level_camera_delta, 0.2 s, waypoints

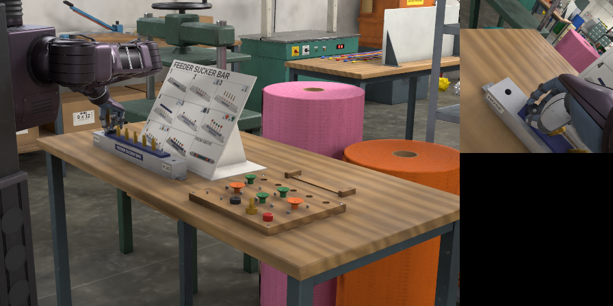R -368 484 1998, -7 100 6, 64 0 77, 14, tips 11 26 104, 23 50 105, 0 55 105, -8 36 47, -18 35 43. Base. Camera 550, 0 27 96, 100 0 0

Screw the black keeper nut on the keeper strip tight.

R501500500500511500486t509532484i494483492m504481491r500499500l501499501 B500500500
